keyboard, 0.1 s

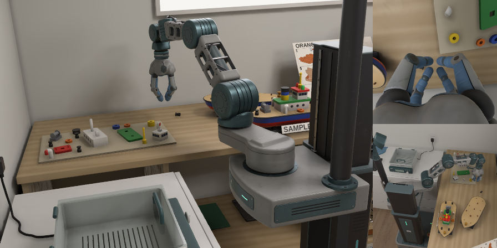R -112 443 1656, 0 100 1, -79 -1 62, 18, tips 0 -18 158, 19 0 157, 0 19 158, -19 0 157. Base. Camera 557, -1 32 95, 100 4 0

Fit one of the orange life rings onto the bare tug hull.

> a26 f4 s9 q2 x1
